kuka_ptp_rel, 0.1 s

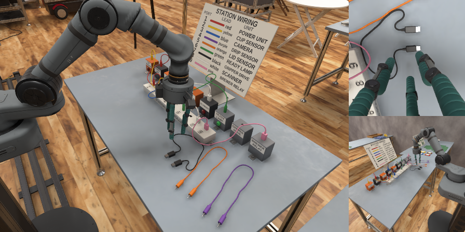R joints 22 3 39 87 -24 67 -166, 554 -254 109, -9 -4 -100, -82 -56 10, 46. Torso joints 755. Base. Camera 180 -791 694, 45 65 -62, 82 -57 0

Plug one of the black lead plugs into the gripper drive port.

PTP_REL {A1 0.13, A2 0.01, A3 0.14, A4 -0.09, A5 0.07, A6 0.32, A7 -0.52}
